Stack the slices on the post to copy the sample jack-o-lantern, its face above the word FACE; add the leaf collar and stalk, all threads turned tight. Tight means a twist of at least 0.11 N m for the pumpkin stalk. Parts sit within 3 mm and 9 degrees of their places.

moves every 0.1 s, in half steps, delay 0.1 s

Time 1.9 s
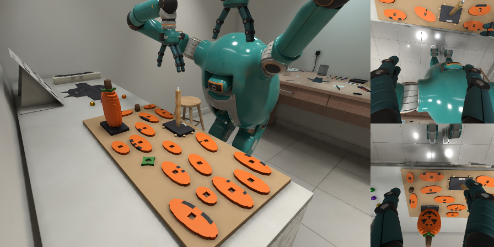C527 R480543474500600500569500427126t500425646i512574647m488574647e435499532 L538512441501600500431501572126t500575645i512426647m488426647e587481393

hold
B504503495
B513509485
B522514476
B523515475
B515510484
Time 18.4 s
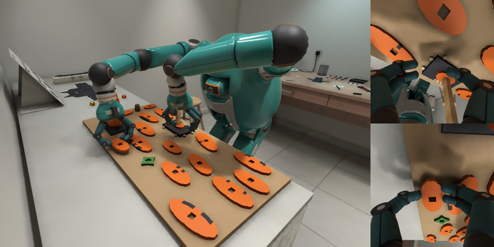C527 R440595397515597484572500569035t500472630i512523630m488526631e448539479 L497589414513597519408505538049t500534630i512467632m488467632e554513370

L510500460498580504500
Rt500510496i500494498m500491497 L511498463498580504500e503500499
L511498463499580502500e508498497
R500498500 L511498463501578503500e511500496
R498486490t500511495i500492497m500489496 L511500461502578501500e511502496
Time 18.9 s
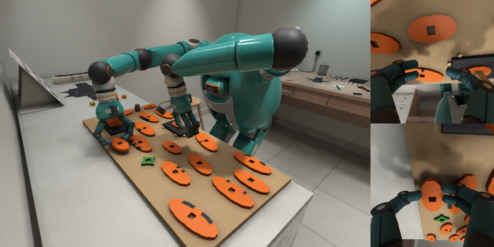C527 R440594397515597484572500569035t500472630i512523630m488526631e448538479 L500589402521598504465503594049t500534630i512467632m488467632e555515369

R502468481 L511500461502580501500e516502494
R519448491500502500500 L512498459501580503500e523500493
R540432510 L513498458501578503500
R557426533500504500500e458462547 L513500458500578500500
R571426551501504498500e454460556 L513500458502576501500
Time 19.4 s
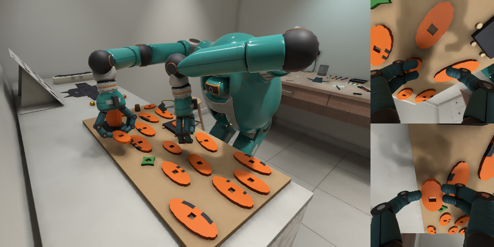C527 R444583395515597484573500569035t500472630i512523630m488526631e449533478 L503588391517598493530501595049t500534630i512467632m488467632e560515368

R579424558501504498500 L514500456502572501500
R581422558501504498500t500512494 L513506458502566501500
R578426556501504498500 L510514465501554498500
R570432552501504498500e489460528 L508520473501544498500
R562438546501504498500 L506524483500528500500
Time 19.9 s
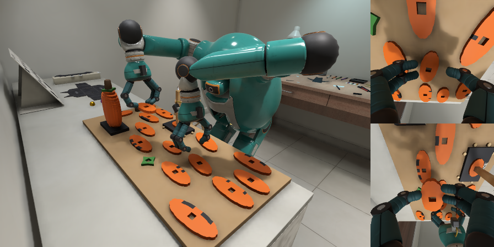C527 R464563410514598483575501566035t500472630i512523630m488526631e440523491 L506590380510598486581500559049t500534630i512467632m488467632e569517366

R558444542 L503524493500514500500
R553460538502502496500 L501516498
R548474533 L498506499500502500500
R542488528
R534498522e498492504
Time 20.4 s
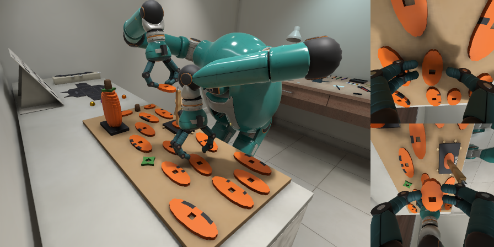C527 R481550422514597482577500564035t500472630i512523630m488526631e439515495 L506594378509598485588500547049t500534630i512467632m488467632e571519365

R524506515e499496506
R515506509 L500500500
R507504503
hold
hold
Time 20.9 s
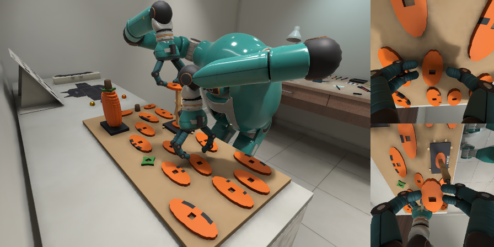C527 R485551425515597483577500564035t500472630i512523630m488526631e439514496 L506594378508598485588500547049t500534630i512467632m488467632e571519365

hold
hold
R503500508500502500500 L502512501
R504502515 L504524502
R507502528 L502524501
R510502535500502500500 L500518500e497500501
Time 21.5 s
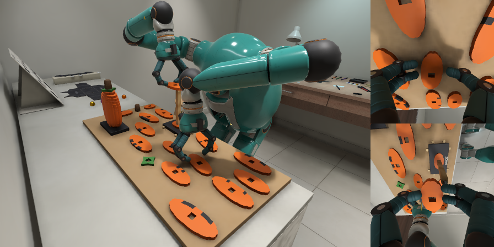C527 R486551428514597483578500563035t500472630i512523630m488526631e438514498 L507598378508598485588500547049t500534630i512467632m488467632e570521365

R510502535 L500510500
R508502530
R505502522
R503502512500502500500
R502506505
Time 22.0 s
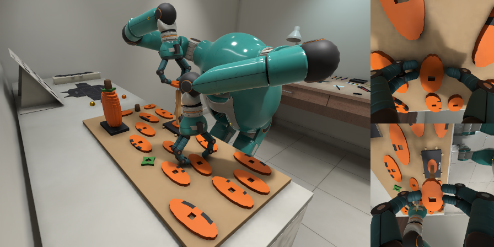C527 R488552435514597482578500562035t500472630i512523630m488526631e436514502 L507599378508598485588500547049t500534630i512467632m488467632e570520365

R499514502
R500518500
R500520500
R500520500
R500520500
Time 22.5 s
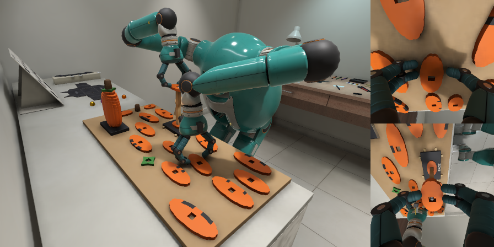C527 R488556435514597482579500562035t500472630i512523630m488526631e435517503 L507599378508598485588500547049t500534630i512467632m488467632e570520365

R500526500
R500534500
R502548501e494520504
R502560501
R499572502
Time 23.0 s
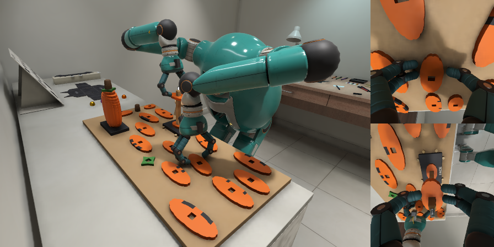C527 R488566435514597482579500562035t500472630i512523630m488526631e434520503 L507599378508598485588500547049t500534630i512467632m488467632e570520365

R501578503499498497500 L500500500
R502578501497498497500
R502572501496500498500
R502558501
R501546503
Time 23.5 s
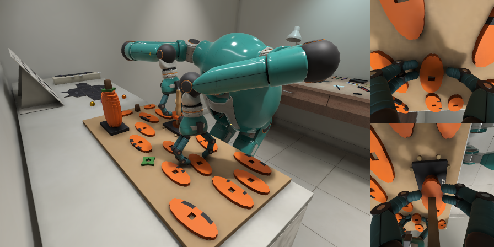C527 R488587435515597480579500562035t500472630i512523630m488525631e432534504 L507599378508598485588500547049t500534630i512467632m488467632e570520365

R502532501e498512504
R502520501
R502510501
hold
hold
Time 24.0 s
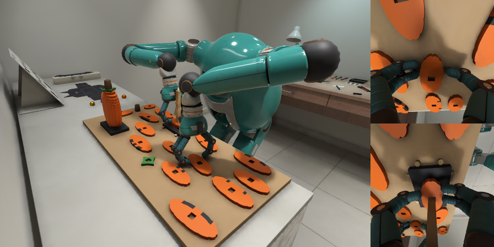C527 R488592435515597480579501562035t500472630i512523630m488525631e432536504 L507599378508598485588500547049t500534630i512467632m488467632e570520365

Rt500510496i500495499m500492497 Lt500497499i500504499m500504499
R503504503t500503499i500498500m500497499 Lt500496499i500505499m500505499
R501502503t500499500i500501500m500501500
R501500503501500498500t500498500i500502500m500503500 Li500505499m500506499
R497490507t500496500i500504500m500504500 Lt500493501i500505500m500505500
R490478513500506500500t500495501i500505500m500505500 Lt500494500i500505500m500500499
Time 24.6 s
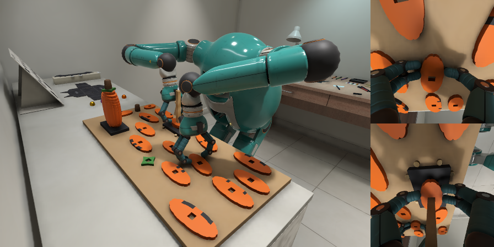C527 R488592435515597480579500561037t500471630i512524630m488526631e432536505 L507599378508598485588500547040t500530629i512473630m488473631e570520365

R470472521502520501500t500494502i500509502m500507502 Lt500499500i500505500m500499500
R450474532502536501500t500496502 Li500501500m500501499
R428484542504554502500t500499501 L498500499t500497498i500503499m500505499
R415494546504566502500m500501500 L500496500t500492497i500506498m500508498
R410500547504574500500 L500494500
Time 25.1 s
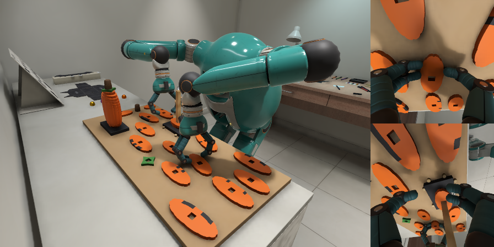C527 R473586445506597478596500527051t500465632i512533632m488533633e428531520 L507599378508598485588500547037t500529630i512476631m488473631e570520365

R413500546506578501500e491482566 L500490500i500506498
R414500544506578501500e497476558 L500486500t500491497
R416498543506578501500e498482556 L500482500m500508497
R414498542505578498500 L499470502t500491496
R413504546505576498500 L499464506500498500500
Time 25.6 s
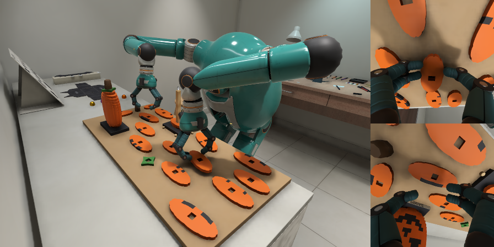C527 R449586457492598484589500455050t500466632i512533632m488533632e427527537 L507594378508599485588500547037t500529630i512476631m488473631e571518365

R414504544505568498500 L490450522500496500500
R419508542503562497500 L480440544500494500500
R431516534503548499500 L471430564500492500500
R446522526502532501500 L467424575500490500500
R468524516500518500500 L465420581501488498500
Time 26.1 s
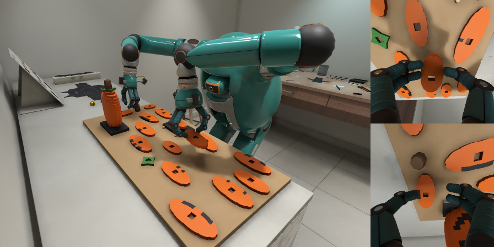C527 R429589468488599492556500417050t500466632i512533632m488533632e428528547 L501577391509598485585500552037t500529630i512476631m488473631e563511368

R486520507 L466422579501488498500e441456532
R495512502e500500500 L466428573500490500500
R499504502502500501500 L470434570500490500500
L472442564502492501500
R500502500500500500500 L476456557500492500500
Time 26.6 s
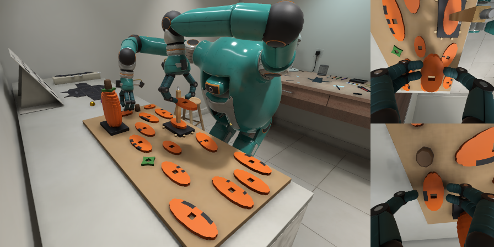C527 R427592469487599492554500416050t500466632i512533632m488533632e428528547 L493559410510598486580500560037t500529630i512476631m488473631e549501377

L476466551500494500500
R500500500 L478476547500496500500
L482488538
L486496531502498501500
L489502524
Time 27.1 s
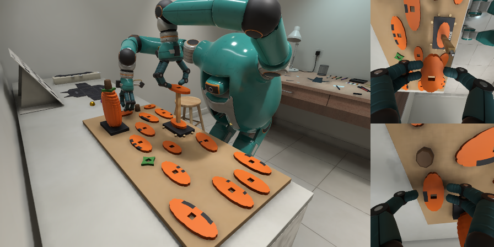C527 R427592469487599492554500416050t500466632i512533632m488533632e428528548 L488553422511598486577500563037t500529630i512476631m488473631e540498384

L493504515
L497502505
hold
L500500500
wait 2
R501512498 L501500507
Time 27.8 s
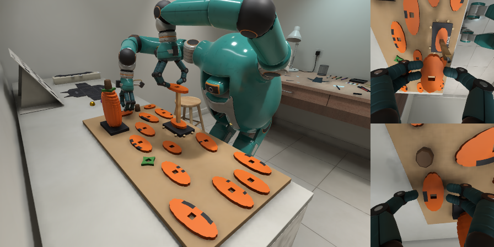C527 R427592469487599492554500416050t500466632i512533632m488533632e428528548 L487553424511599487577500564037t500529630i512476631m488473631e539498385

R500526496500502500500 L501500518e493492510
R501528498 L501500531498498499500e488488516
R500520500 L503500541e482490520
R500510500 L503500541500498500500e483492518
L503500537
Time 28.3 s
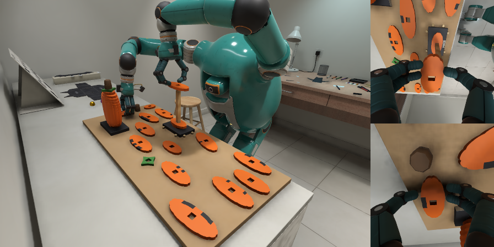C527 R427597468487599492553500415050t500466632i512533632m488533632e427530547 L487553431511598486576500564037t500529630i512476631m488473631e536496388

L502500525
L501500516
L499506506
R500500500 L500514500
L501520498
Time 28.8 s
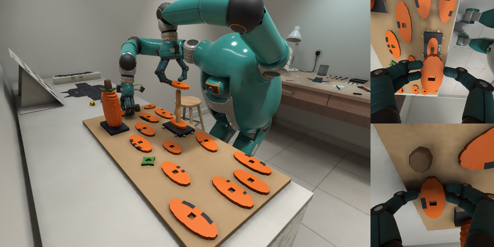C527 R427597468487599492553500415050t500466632i512533632m488533632e427531547 L488555436511598487576500565037t500529630i512476631m488473631e533496391

L500522500
L500520500
L500518500
L500524500
L500534500
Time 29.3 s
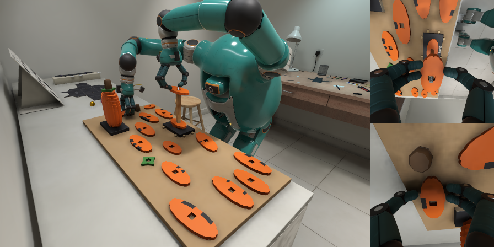C527 R427597468487599492553500415050t500466632i512533632m488533632e427531547 L488561436511598487576500565037t500529630i512476631m488473631e532498390

L500546500
L500556500e491522496
L498568499e488526497
L498574499500498500500
L500574500499498497500
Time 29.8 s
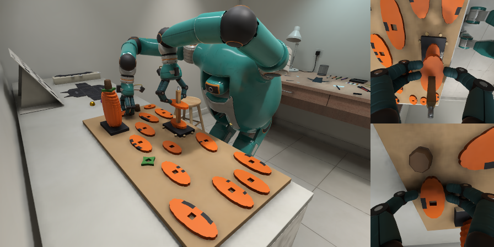C527 R427597468487599492553500415050t500466632i512533632m488533632e427531547 L488577436512598487576500565037t500529630i512476631m488473631e529506388

L500564500496500498500
L500554500496500498500
L500542500
L498530499
L500520500
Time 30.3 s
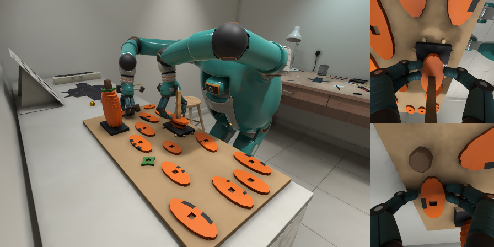C527 R427597468487599492553500415050t500466632i512533632m488533632e427531547 L488590436513598485576500565037t500529630i512476631m488473631e525513389

L500510500
Lm500509496
Lt500490496i500506498m500510496
Lt500489495i500507497m500511495
Rt500504497i500496498m500496498 Lt500491496i500506498m500509496
Rt500505497m500495498 Lt500497499i500502500m500503499
Ri500496498 Lt500501500i500499500m500499500
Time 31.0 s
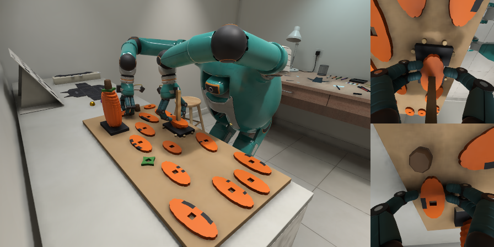C527 R427597468487599492553500415045t500468630i512530631m488531631e427531547 L488591436513598485576500565037t500529630i512476630m488473631e525514389

R500500500i500495500m500495500 Lt500502500i500498500m500498500
Rt500507500i500495500m500495500 L500500500t500504500i500496500m500496500
Ri500495500m500501500 L495490502500494500500t500505501i500495500m500495501
Rt500501500i500495500m500501500 L489480504500486500500t500505502i500492502m500495502
Rt500501499i500499500m500497499 L482476496500472500500e499486506
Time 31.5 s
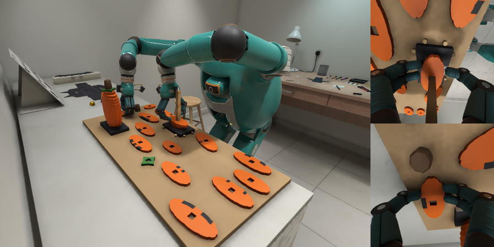C527 R427597468487599492553500415039t500472630i512526631m488529631e427531547 L487590436514598485574500568045t500533630i512472630m488469631e525514389

Rt500505497i500495498m500492498 L478478485502456501500t500501501e504486502
R500500500t500510496i500493497m500490497 L476486471501438503500e510492493
R500496500i500493497m500491497 L474494461501426503500
R500494500t500511495i500492497m500490496 L477500459502422501500
R498490499t500512495 L479500459501420503500
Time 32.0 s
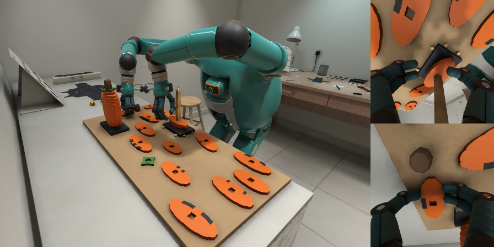C527 R427597468487599492553500415038t500471630i512525630m488528631e427530547 L480586429518598496522500598051t500535632i512467632m488467633e527512387

R500488500 L481502460501420503500
R500482500 L480502462499418502500e517494488
R503472497500502500500 L482500463499418502500
R510462492500508500500 L481500465498418504500
R530452479500520500500 L482502463499420502500
